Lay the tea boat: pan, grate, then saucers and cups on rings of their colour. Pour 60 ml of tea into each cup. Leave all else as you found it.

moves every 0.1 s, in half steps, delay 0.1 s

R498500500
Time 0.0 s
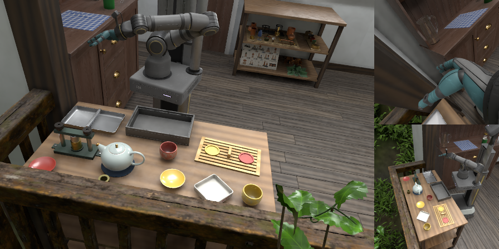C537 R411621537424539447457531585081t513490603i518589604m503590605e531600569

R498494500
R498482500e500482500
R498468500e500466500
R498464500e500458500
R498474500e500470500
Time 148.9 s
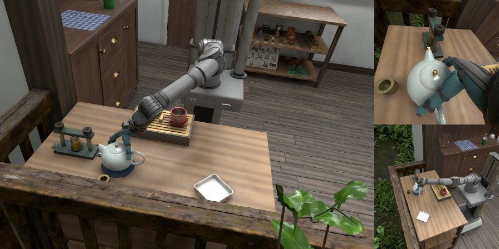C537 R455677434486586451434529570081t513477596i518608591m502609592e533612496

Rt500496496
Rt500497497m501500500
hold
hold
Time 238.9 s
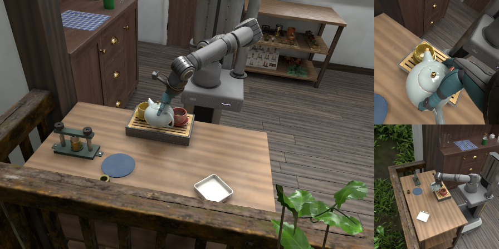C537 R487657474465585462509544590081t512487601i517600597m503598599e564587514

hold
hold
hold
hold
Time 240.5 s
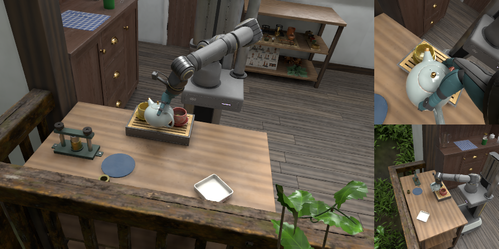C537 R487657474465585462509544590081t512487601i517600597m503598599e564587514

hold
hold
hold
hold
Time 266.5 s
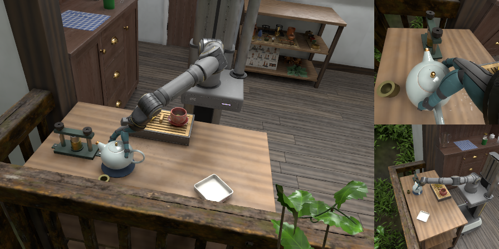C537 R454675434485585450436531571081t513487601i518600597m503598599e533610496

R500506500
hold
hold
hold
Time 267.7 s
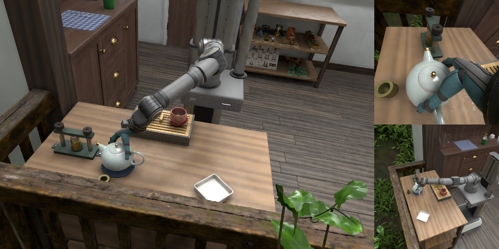C537 R454677434484585449436531571081t513484600i518603595m503602597e533611496

Rt500490492
Rt500494495i500502499m500503498
Rt500496497
Rt500498498
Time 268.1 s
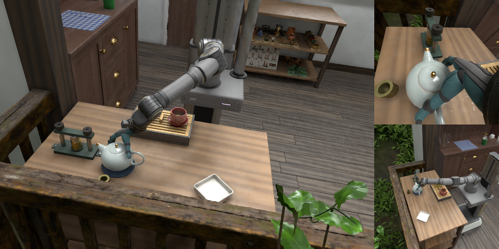C537 R454677434484585449436531571081t513471591i518609590m503610591e533611496

hold
hold
R501492504
R503484510
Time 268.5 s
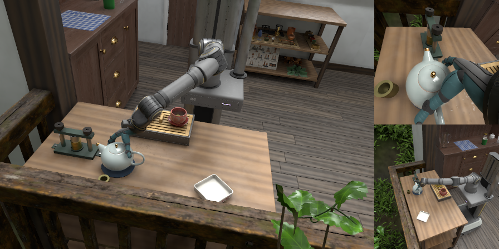C537 R454677434484585449436531571081t513469589i518610590m503610591e533611496

R505470519
R506460525e527472508
R508450529e531464513
R510448532
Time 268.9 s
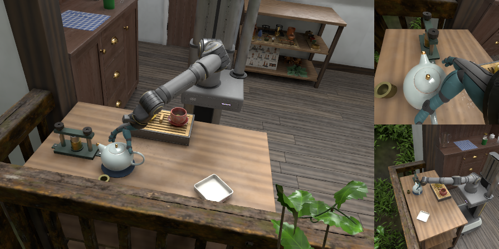C537 R455672437484585449436531571081t513469589i518610590m503610591e536607497

R511446534
R513446536
R520442541
R526438546
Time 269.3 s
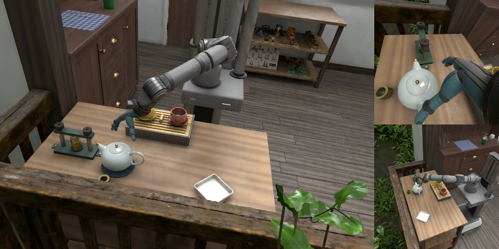C537 R457663443484585449436531571081t513469589i518610590m503610591e541599500

R530440547
R526448542
R520462531
R511476520
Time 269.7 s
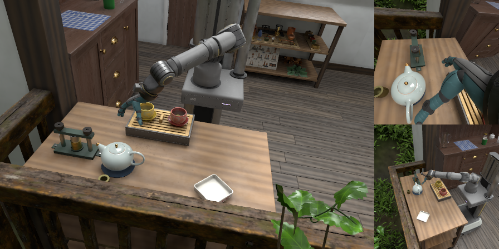C537 R462652451484585449436531571081t513469589i518610590m503611591e548590506

R505488509
hold
hold
R500500500
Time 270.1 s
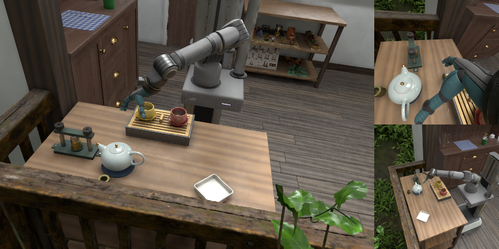C537 R464649454484585449436531571081t513469589i518610590m503611591e550588509

hold
hold
hold
hold
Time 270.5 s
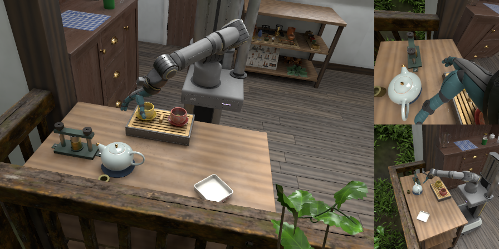C537 R464649454484585449436531571081t513469589i518610590m503611591e550588509

hold
hold
hold
hold
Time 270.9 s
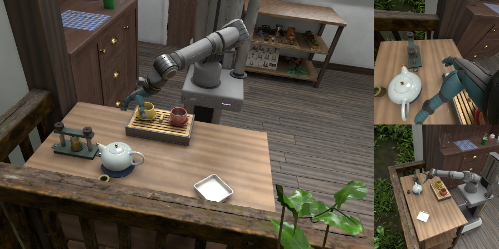C537 R464649454484585449436531571081t513469589i518610590m503611591e550588509

hold
hold
hold
hold
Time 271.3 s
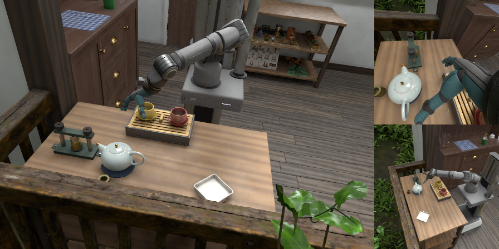C537 R464649454484585449436531571081t513469589i518610590m503611591e550588509

hold
hold
hold
hold
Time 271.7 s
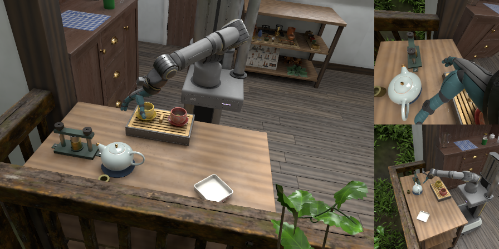C537 R464649454484585449436531571081t513469589i518610590m503611591e550588509

done
